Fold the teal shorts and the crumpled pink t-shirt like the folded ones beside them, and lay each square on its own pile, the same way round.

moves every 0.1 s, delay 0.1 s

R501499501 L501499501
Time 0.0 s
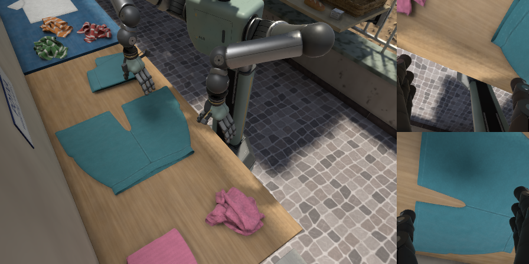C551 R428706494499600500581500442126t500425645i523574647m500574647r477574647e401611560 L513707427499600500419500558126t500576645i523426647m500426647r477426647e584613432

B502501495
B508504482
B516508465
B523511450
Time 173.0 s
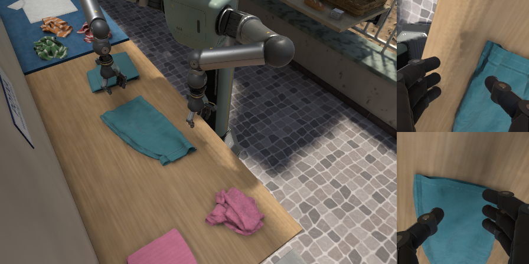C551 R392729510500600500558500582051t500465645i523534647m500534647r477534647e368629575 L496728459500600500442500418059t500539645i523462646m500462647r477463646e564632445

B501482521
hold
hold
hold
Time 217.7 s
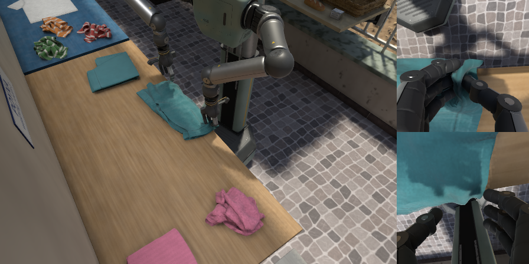C551 R456741552507600504452499588055t500463645i523535647m500536646r477535647e402636593 L513756477505600503544501410005t500506642i523488647m500483646r477486648e569648452

R490490489499498502500
R493493492
R497497497
hold
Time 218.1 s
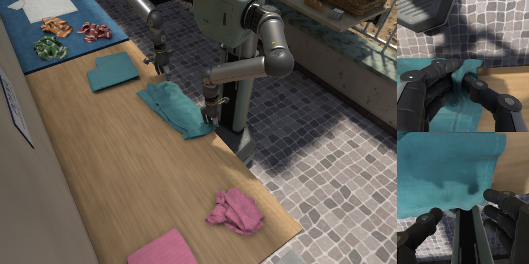C551 R451736546504600503450500587055t500463645i523535647m500536646r477535647e404631593 L513757477505600503544501410005t500506642i523488647m500483646r477486648e569648451

hold
hold
hold
hold
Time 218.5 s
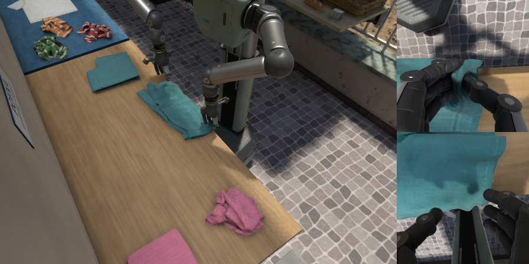C551 R451736546504600503450500587055t500463645i523535647m500536646r477535647e404631593 L513756477505600503544501410005t500506642i523488647m500483646r477486648e569648452

R500500502
hold
hold
hold
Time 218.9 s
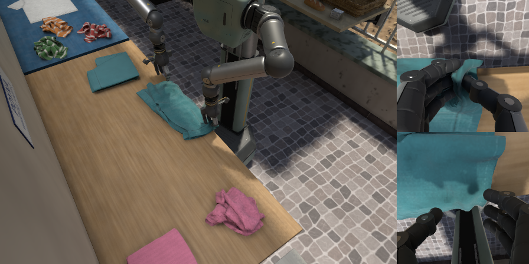C551 R451736546504600503450500587055t500463645i523535647m500536646r477535647e403632593 L513756477505600503544501410005t500506642i523488647m500483646r477486648e569648452

R494499498t500502500i500498500m500498500r500498500
R486499494499499501500t500505500i500495500m500495500r500495500
R479499492499498501500
R475499490499497501500i500498500m500499500r500498500
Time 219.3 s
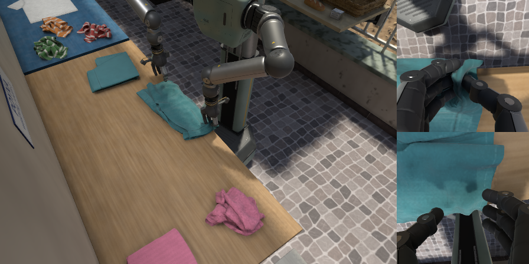C551 R447736544504600502449500586050t500465645i523533647m500533646r477533647e403632594 L513756477504600503544501410005t500506642i523488647m500483646r477486648e569648452

R473500489499498501500t500512497i500494499m500494499r500494499
R471500489499498502500t500502500i500499500m500499500r500499500
R472500489499498502500t500499500
R475499489499498502500e500497501
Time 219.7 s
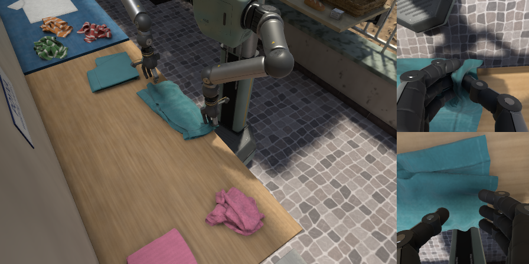C551 R434736539502600501446500584040t500472644i523529646m500530646r477529646e402632597 L513756477505600503544501410005t500506642i523488647m500483646r477486648e569648452

R479499491499498501500
R483499493499498501500
R491499497499499501500
hold
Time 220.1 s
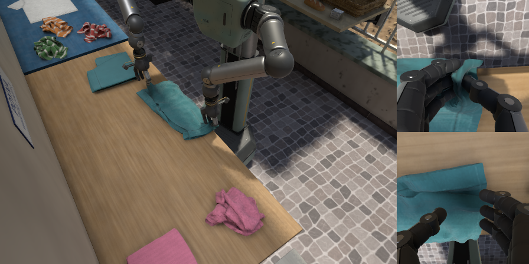C551 R426736535500600500444500583044t500469645i523530647m500531646r477530647e402632598 L513756477505600503544501410005t500506642i523488647m500483646r477486648e569648452

hold
hold
hold
R506500496t500501500i500498500m500499500r500498500
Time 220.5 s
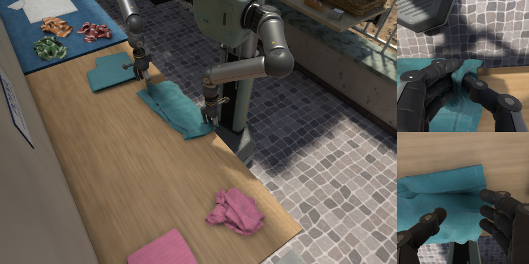C551 R426736535500600500444500583044t500469645i523530647m500531646r477530647e402632598 L513756477505600503544501410005t500506642i523488647m500483646r477486648e569648452

R512501491i500499500
R516502487t500508498i500496499m500496499r500495499
R518504486500499500500t500501500i500499500m500498500r500499500
R519506486t500505500i500497500m500497500r500497500
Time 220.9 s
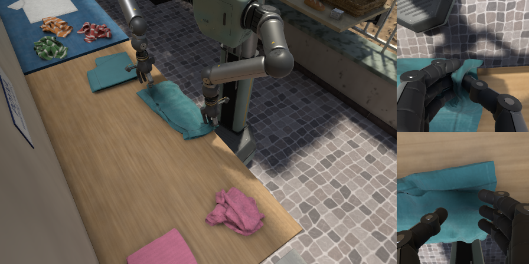C551 R431737531500600500444500583039t500472644i523528646m500529646r477527646e403632593 L513756477505600503544501410005t500506642i523488647m500483646r477486648e569648452

R520508485500499500500t500498501i500501500m500500501r500501500
R520511486i500501500r500501500
R518513487500499500500
R516515489e508509478
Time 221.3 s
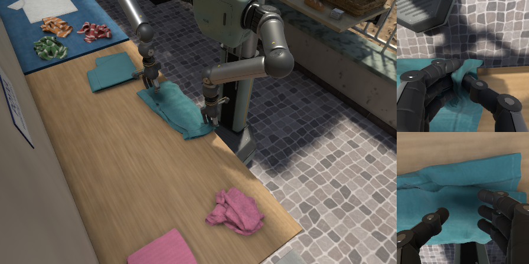C551 R439741524500600500442500582039t500472645i523528646m500528647r477527646e406635583 L513756477505600503544501410005t500506642i523488647m500483646r477486648e569648452

R513515491499499500500e507508482
R510516494
R508517496
R506518497
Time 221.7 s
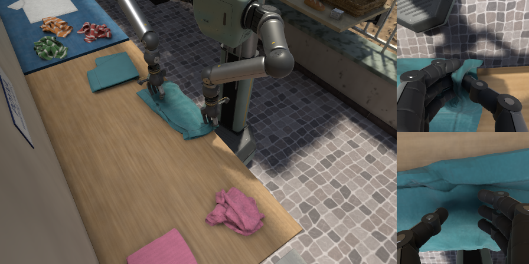C551 R444749520500600500441500581040t500471645i523528646m500528647r477528646e409638575 L513757477504600503544501410005t500506642i523488647m500483646r477486648e569648451

R504518498
R503517499
R502514500
R502508501
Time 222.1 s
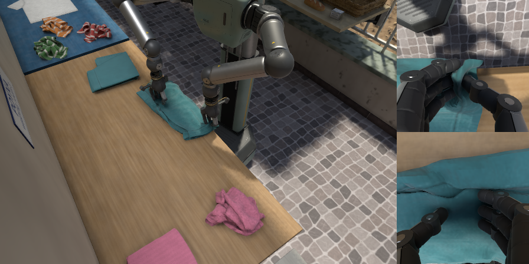C551 R446757519500600500441500581040t500471645i523528646m500528647r477528646e411644571 L513757477504600503544501410005t500506642i523488647m500483646r477486648e569648451

hold
R500499501
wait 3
Rt500503500i500497500m500496500r500497500
Rt500506500i500494500m500493500r500493500
Rt500510500i500490500m500490500r500490500
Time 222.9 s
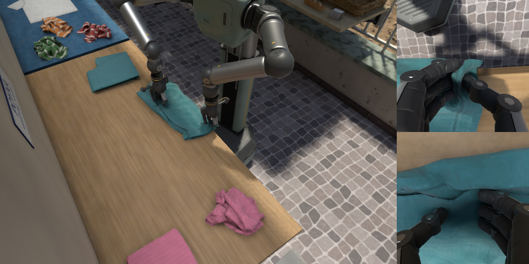C551 R446758519500600500441500581039t500471645i523528646m500528647r477527646e411646571 L513757477504600503544501410005t500506642i523488647m500483646r477486648e569648452

Rt500511500i500489500m500489500r500489500
Rm500493500r500493500
Rt500512496i500494498m500493498r500494498
Rt500523489i500488496m500487495r500487495
